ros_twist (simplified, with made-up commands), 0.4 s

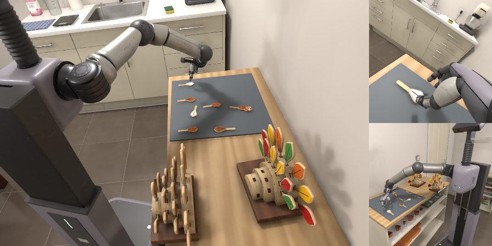R 570 -331 57, -9 33 -94, 96 26 0, 23, tips 12 14 104, 13 64 105, 5 37 62, -9 34 56. Base. Camera -463 -629 712, 70 25 -67, 24 -97 -11

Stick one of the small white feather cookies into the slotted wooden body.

twist: {linear: {x: -0.008, y: -0.005, z: -0.072}, angular: {x: 0.00, y: 0.00, z: -0.01}}
gripper: {position: 0.023}
thumb: {thumb_x: 0.000, thumb_y: 0.000, thumb_z: 0.000}
index: {index_x: 0.000, index_y: 0.000, index_z: 0.000}
middle: {middle_x: 0.000, middle_y: 0.000, middle_z: 0.000}
ring: {ring_x: 0.000, ring_y: 0.000, ring_z: 0.000}
cmd_vel: {linear: {x: 0.000, y: 0.000}, angular: {z: 0.000}}
